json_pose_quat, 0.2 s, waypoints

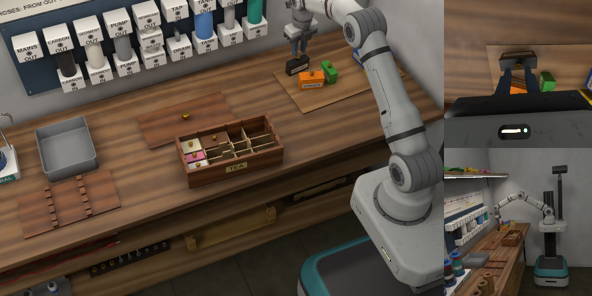R 62 -682 107, 0 0 -100, -99 -15 0, 25. Base. Camera 822 657 1463, -20 -59 -78, -93 36 -3
{"arm": {"position": [0.062, -0.682, 0.107], "rotation": [0.001, -0.757, 0.653, 0.001], "gripper": 0.025}, "base": [0.000, 0.000, 0.000]}

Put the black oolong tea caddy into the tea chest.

{"arm": {"position": [0.061, -0.682, 0.095]}}
